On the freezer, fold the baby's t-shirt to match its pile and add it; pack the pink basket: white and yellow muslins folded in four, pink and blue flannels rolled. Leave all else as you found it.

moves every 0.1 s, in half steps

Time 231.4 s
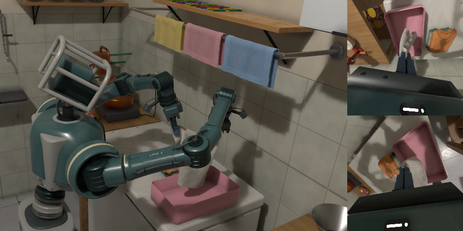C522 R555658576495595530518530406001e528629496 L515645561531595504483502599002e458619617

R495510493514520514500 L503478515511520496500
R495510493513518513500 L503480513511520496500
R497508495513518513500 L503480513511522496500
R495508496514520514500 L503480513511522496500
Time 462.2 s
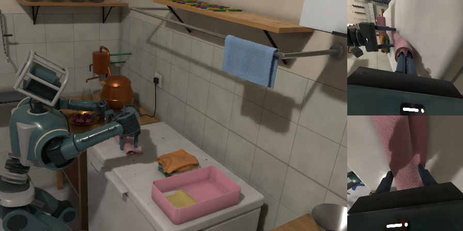C522 R457726671499600502589500545067e464656598 L436721708549539422492591540003e334703753

R500500500500500500497
hold
R500500500500500500497
hold
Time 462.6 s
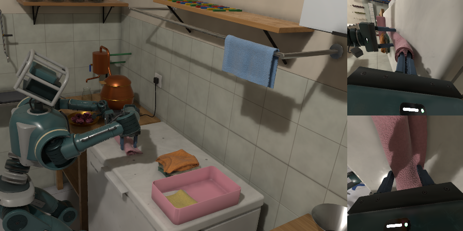C522 R457726671499600502589500545061e464656598 L436721708549539422492591540003e334703753

R500500500500500500497
hold
R500500500500500500497
hold
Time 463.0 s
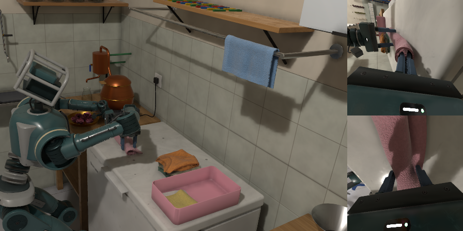C522 R457726671499600502589500545055e464656598 L436721708549539422492591540003e334703753

R500500500500500500497
hold
R500500500500500500497
hold
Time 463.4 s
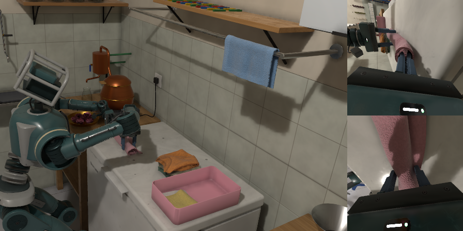C522 R457726671499600502589500545049e464656598 L436721708549539422492591540003e334703753

R500500500500500500497
hold
R500500500500500500497
hold
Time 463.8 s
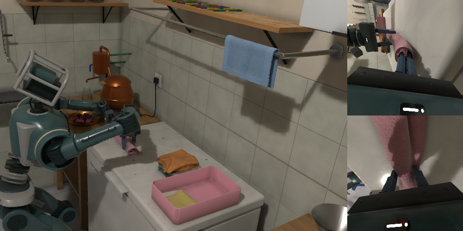C522 R457726671499600502589500545043e464656598 L436721708549539422492591540003e334703753

hold
R500500500500500500497
hold
R500502500500500500497
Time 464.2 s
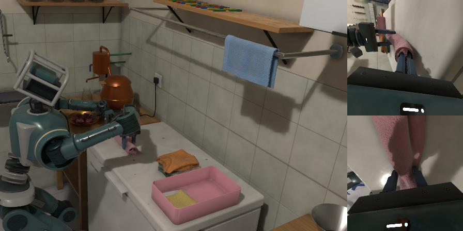C522 R457726672499600502589500545039e464656598 L436721708549539422492591540003e334703753

hold
R500502500500500500497
hold
R501504498499500502497
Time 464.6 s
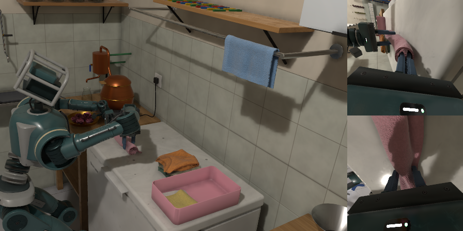C522 R457725672499600502589500545036e463655597 L436721708549539422492591540003e334703753

hold
R500504500500500500497
R500502500
hold
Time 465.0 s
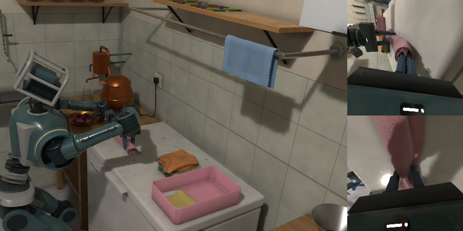C522 R457726672499600502589500545031e464656598 L436721708549539422492591540003e334703753

R500502500500500500497
hold
R502502501500500500497
hold
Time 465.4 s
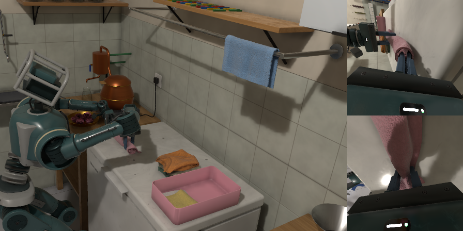C522 R458726672499600502589500545026e464656598 L436721708549539422492591540003e334703753

R500502500 L500500500
hold
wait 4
R500502500500500500497 L500500500500500500510
R500502500500500500496 L500500500500500500506
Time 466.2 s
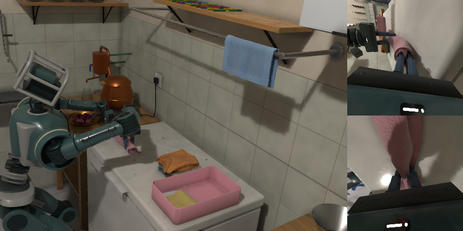C522 R458726672499600502589500545022e464656598 L436721708549539422492591540011e334703753

hold
hold
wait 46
R500502500500500500497
R500502500500500500496
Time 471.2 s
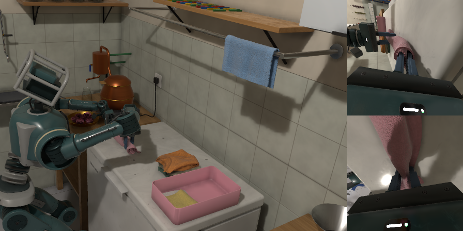C522 R458726672499600502589500545020e464656598 L436721708549539422492591540008e334703753

hold
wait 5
L499500502
L496496507
L494494511
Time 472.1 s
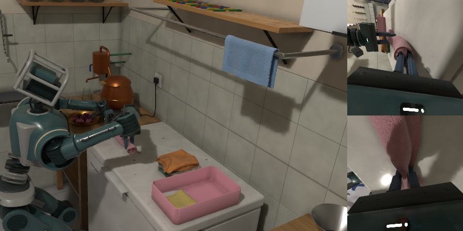C522 R458726672499600502589500545020e464656598 L435721709549539422492591540008e333702753

L493494512
L493494512
L490492515e490488502
L489490517
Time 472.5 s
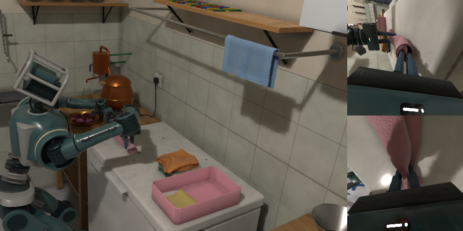C522 R458726672499600502589500545020e464656598 L433719712549539422492591540008e331701754

L490490518
L490488518
L489488520
L491492514
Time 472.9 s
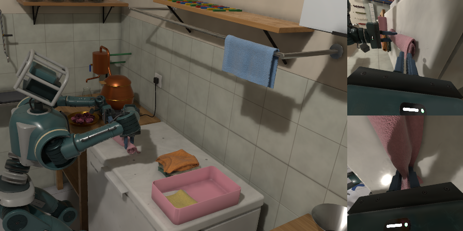C522 R457726672499600502589500545020e464656598 L431717715549539422492591540008e329699754

L495496506
hold
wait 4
L503502500
hold
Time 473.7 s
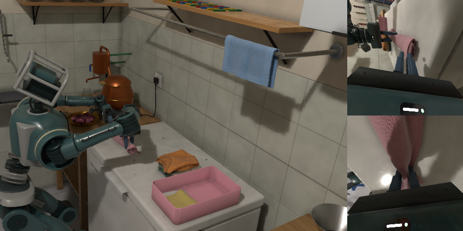C522 R458726672499600502589500545020e464656598 L431716716549539422492591540008e329699754

hold
hold
L503494497498494512504
L505486494498488522508
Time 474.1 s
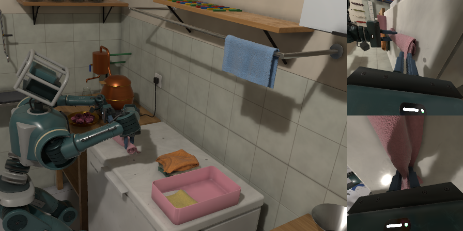C522 R458726672499600502589500545020e464656598 L431716715549541423485591539013e329699754

L505482494498486527500
L505482494498486527504
L504484493498488527500
L504484493498488527504
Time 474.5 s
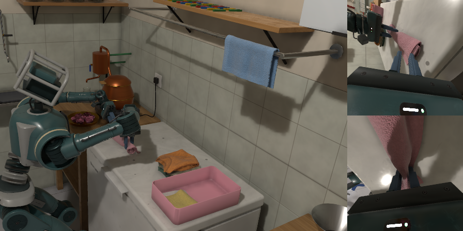C522 R458726672499600502589500545020e464656598 L432712714547550427463586535024e331695755

L505488494497486526500
L505490494497486526504
L505490491498486527500
L505492491498486527504
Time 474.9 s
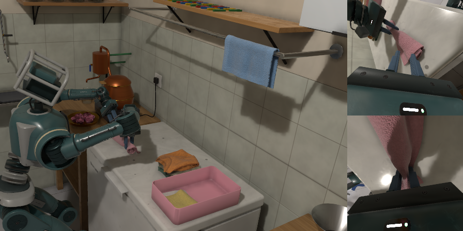C522 R458726672499600502589500545020e464656598 L433709712544558432443577529032e335691755

L506496492497486526500
L506500492497484523506
L506500492498482522500e510482500
L505498494498480522505e510476500
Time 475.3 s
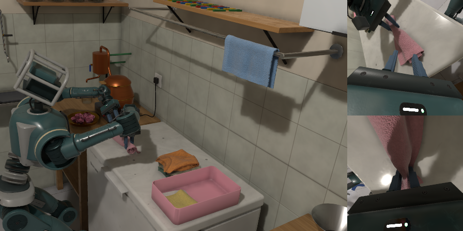C522 R458726672499600502589500545020e464656598 L434709710542564436427566519042e338688755

L506500492498480522500e510480500
L505500491498480522505e514486499
L505500491498480522500
L506502492499480523506
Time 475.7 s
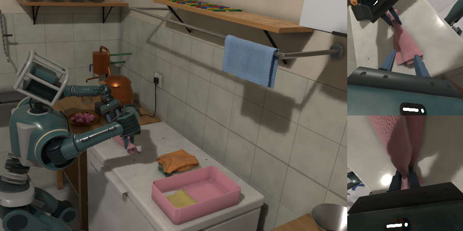C522 R457726672499600502589500545020e464656598 L436709709540570441415553505052e340684755

L506500492499480523500
L506500492498480522505
L506500492498480522500
L508500491498480522505
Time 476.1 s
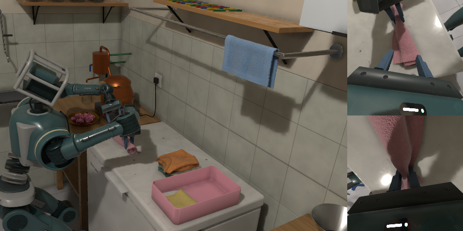C522 R457726672499600502589500545020e464656598 L437709707536576446408538491063e345681754

L506500489498478522500
L506502489498480522505
L508500491498480522500
L508500491498480522504
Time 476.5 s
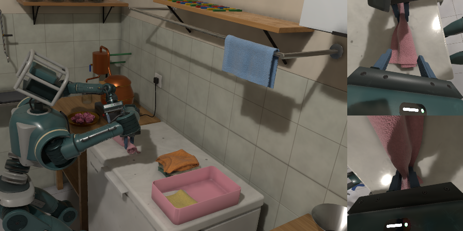C522 R458726672499600502589500545020e464656598 L439709705532581450406522475073e349678753

L507502488499478520500
L507506488499478517504
L509514489499476517500
L510518488499476517503
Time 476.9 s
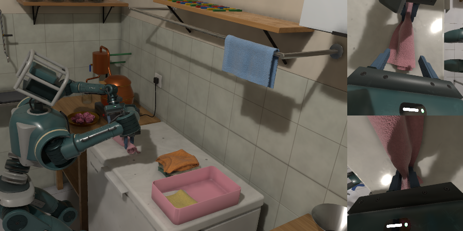C522 R457726672499600502589500545020e464656598 L440711702529584454408510461077e354675752

L510522485499476517500
L509522486499478517500
L505514494500486510500
hold
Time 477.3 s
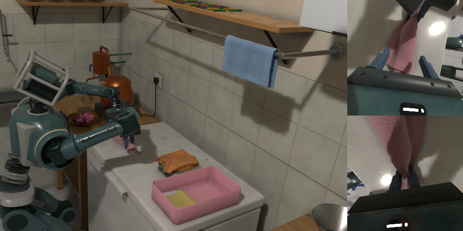C522 R458726672499600502589500545020e464656598 L442715700526587458415500447080e358674751

L500500500
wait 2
L500504497
L498510496
L498512496
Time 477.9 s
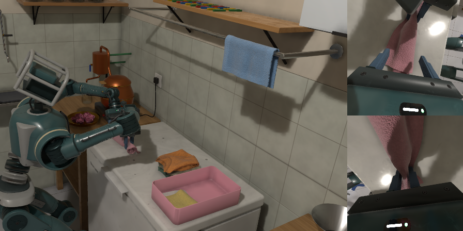C522 R458726672499600502589500545020e464656598 L442716699526587458415500447080e358675751

L498510499
L498512499
L498512496
L498512496
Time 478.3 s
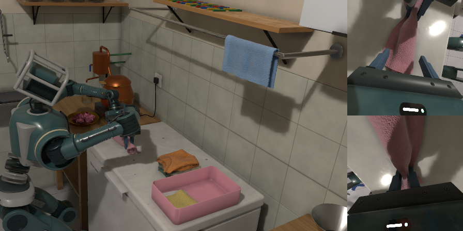C522 R458726672499600502589500545020e464656597 L441718699526587458415500447080e358676751

L498510496e500498500
L500510497e500496500
L500510497
L500512497
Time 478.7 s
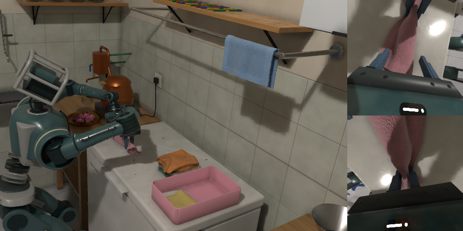C522 R458726672499600502589500545020e464655598 L441720698526587458415500447080e358675751

L498512499
L500510500
L501510498
L501512498
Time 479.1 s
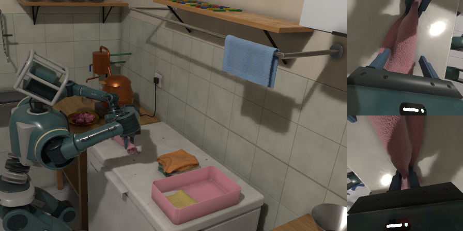C522 R457726672499600502589500545020e464656598 L441723698527587458415500447080e358677751

L501512498
L500512500
hold
L500502500
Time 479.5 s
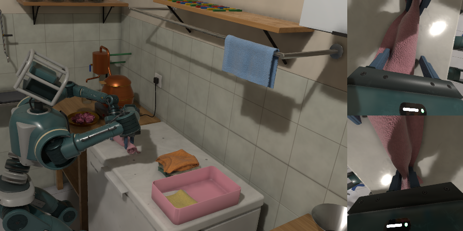C522 R457726672499600502589500545020e464656598 L441725698526587458415500447080e358678751

hold
hold
L500500500500500500497
hold
hold
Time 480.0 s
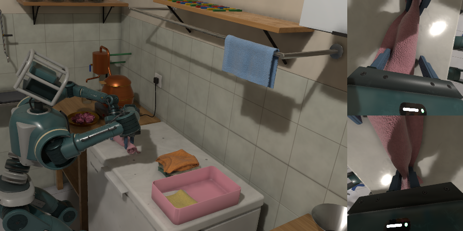C522 R457726672499600502589500545020e464656598 L441725698527587458415500447077e358678751

L502500501500500500497
hold
hold
L501500498500500500497
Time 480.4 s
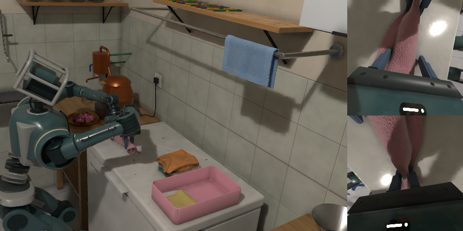C522 R457726672499600502589500545020e464656598 L441725698527587458415500447071e358677751

hold
L500500500500500500497
hold
L500500500500500500497
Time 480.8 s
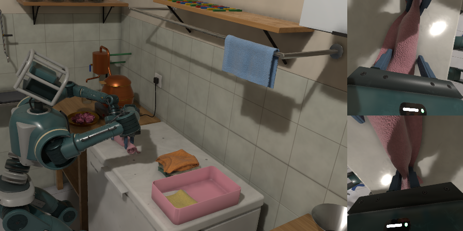C522 R457726672499600502589500545020e464655598 L441725698527587458415500447065e358677751

hold
L500500500500500500497
hold
L500502500499500502497
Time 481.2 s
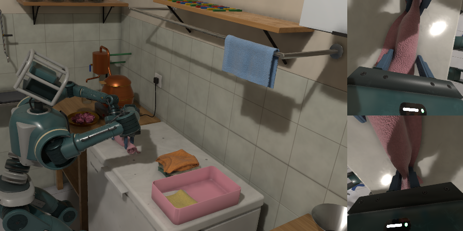C522 R457726672499600502589500545020e464655598 L441725698527587458415500447059e358677751

hold
L500500500500500500500
L500500500500500500497
hold
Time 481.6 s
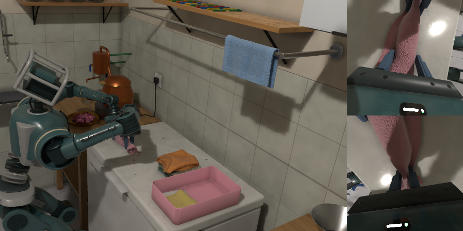C522 R457726672499600502589500545020e464655598 L441725698526586457415500447056e358678751

L502500501500500500497
hold
hold
L500500500500500500497
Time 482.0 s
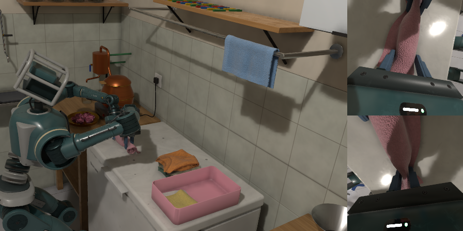C522 R457726672499600502589500545020e464655598 L441725698526586457415500447050e358678751

hold
L500502500500500500497
hold
hold
L500500500
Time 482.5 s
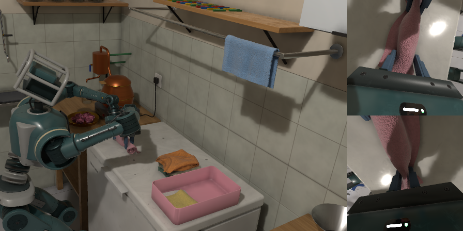C522 R457726672499600502589500545020e464655598 L441725698526586457415500447047e358678751

L500500500500500500497
L500500500500500500508
L500500500500500500497
hold
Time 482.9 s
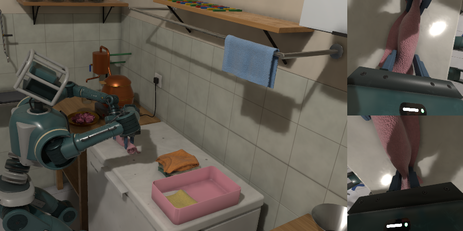C522 R457726672499600502589500545020e464656598 L441725698526586457415500447042e358678751

hold
hold
L502500501500500500497
L502500501500500500496
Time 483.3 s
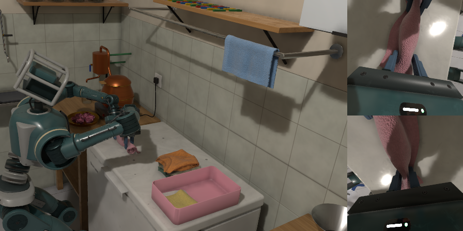C522 R457726672499600502589500545020e464655598 L441725698527586457415500447038e358678751

hold
hold
L500502500500500500497
hold
